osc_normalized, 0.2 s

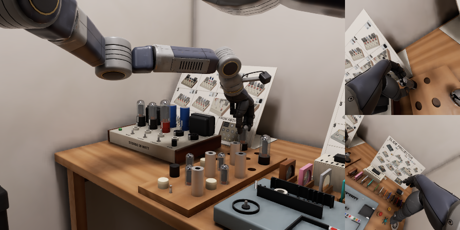R 481 -313 332, 0 0 -100, 100 0 0, 96, tips 15 -12 123, 21 106 124, 4 106 125, -13 107 122, -28 104 102. L 704 149 87, 0 0 -100, -99 -17 0, 30, tips 15 -24 124, 24 -69 125, 6 -69 125, -10 -40 66, -21 -39 60. Base. Camera -147 -355 342, 71 67 -22, 69 -73 0

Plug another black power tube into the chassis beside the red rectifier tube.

[0.000, 0.000, 0.000, 0.000, 0.000, 0.000, -1.00, 0.000, 0.000, 0.000, 0.000, 0.000, 0.000, 0.000, 0.000, 0.000, 0.000, 0.000, 0.000, 0.000, 0.000, 0.000, 0.000, 0.000, 0.000, 0.000, 0.000, 0.000, 0.49, 0.001, -0.014, 0.000, 0.000, 0.024, 0.000, 0.006, 0.023, 0.002, 0.000, 0.000, 0.000, 0.000, 0.000, 0.000, 0.000, 0.000, 0.000]
